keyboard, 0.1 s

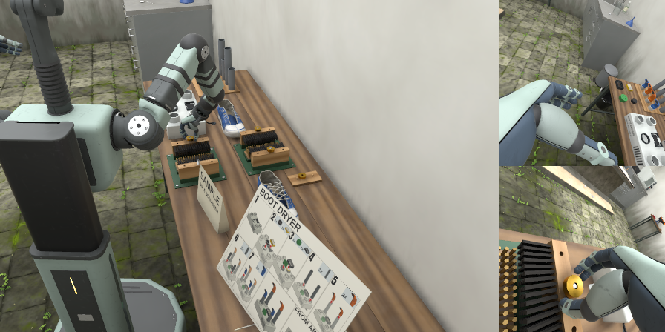R -231 872 1404, 1 100 0, -85 1 52, 37, tips 12 14 104, 20 64 105, 6 64 105, -8 34 55. L -816 517 1438, 84 42 34, 50 -38 -78, 81, tips 13 10 103, 18 -89 104, 3 -89 105, -11 -90 102. Base. Camera 967, 0 59 81, 100 -1 0

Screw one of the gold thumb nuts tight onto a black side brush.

R> q12 x1
